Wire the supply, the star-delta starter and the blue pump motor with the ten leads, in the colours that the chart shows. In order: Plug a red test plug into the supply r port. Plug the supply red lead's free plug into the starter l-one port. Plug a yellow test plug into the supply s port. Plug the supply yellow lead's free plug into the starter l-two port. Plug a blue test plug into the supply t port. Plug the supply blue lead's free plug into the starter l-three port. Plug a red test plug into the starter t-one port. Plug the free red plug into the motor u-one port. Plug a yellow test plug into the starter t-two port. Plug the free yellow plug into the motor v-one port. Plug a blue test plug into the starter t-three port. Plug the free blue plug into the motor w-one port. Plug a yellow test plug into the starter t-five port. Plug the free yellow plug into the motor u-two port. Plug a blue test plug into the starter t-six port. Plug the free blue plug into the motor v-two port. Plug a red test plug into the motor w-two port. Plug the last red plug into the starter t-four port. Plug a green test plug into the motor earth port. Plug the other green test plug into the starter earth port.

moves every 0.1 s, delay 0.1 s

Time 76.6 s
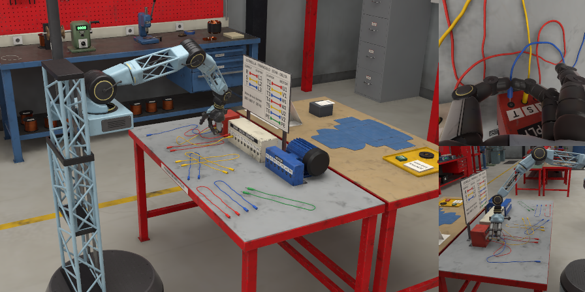C522 R493787999480594528456466583000t500486658i530595676m500507660r470595676e467648933

hold
R500500501
R500500502
R501500503
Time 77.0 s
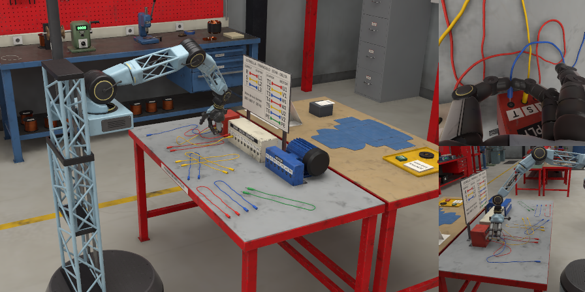C522 R493787999480594528456466583000t500486658i530595676m500507660r470595676e467648933

R503500503
R504501503
R504501503
R504502503
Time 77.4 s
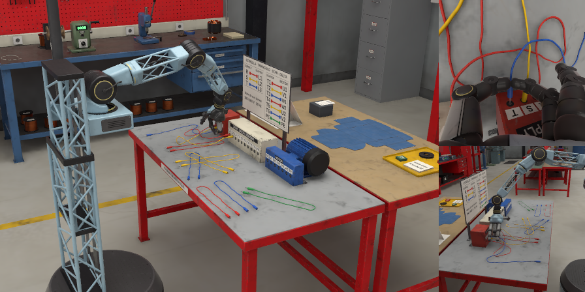C522 R494787999480594528456466583000t500486658i530595676m500507660r470595676e467650934

R504502503
R504502502
R505501503
R504500502501499498500
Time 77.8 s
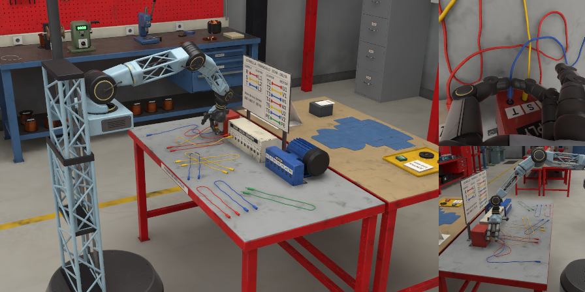C522 R496788999480594528456466583000t500486658i530595676m500507660r470595676e467652934

R503497502503497495500
R503494502505496492500
R503493501505496491500
R503494501504496493500
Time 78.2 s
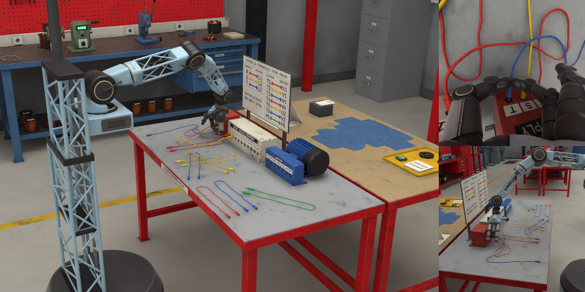C522 R497788999485594531451466580000t500486658i530595676m500507660r470595676e467650934

R504495502t500509494i500499500m500486491
hold
R503498502
hold
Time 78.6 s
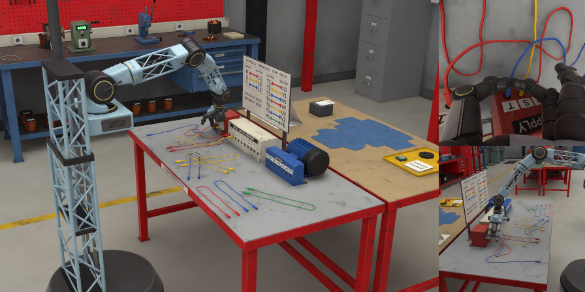C522 R497787999489594533447466578000t500486659i530594676m500507660r470595676e466647933

hold
hold
hold
R505498502
R506498503
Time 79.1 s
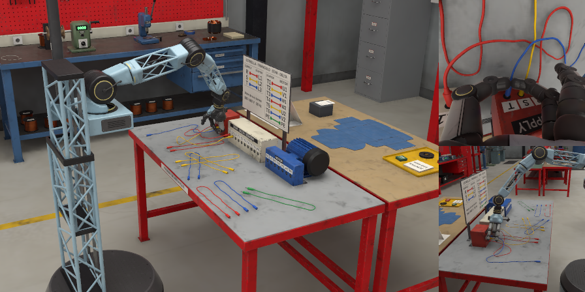C522 R497787999489594533447466578000t500486659i530594676m500507660r470595676e466647933

R508497504501500499500
R509497504
R511497505
hold
